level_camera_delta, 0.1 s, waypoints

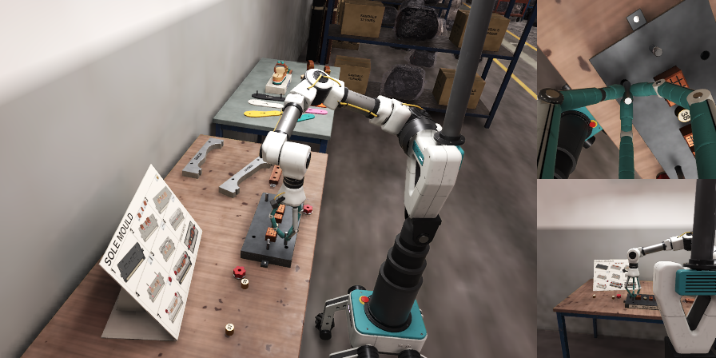R 113 816 924, 0 100 0, -31 0 95, 6, tips 0 -9 199, 9 6 199, -8 5 199. Base. Camera 900, 4 55 84, 100 -7 0

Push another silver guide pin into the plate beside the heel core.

R504504500501500503494t500509497i487493495m512493495 B500500500
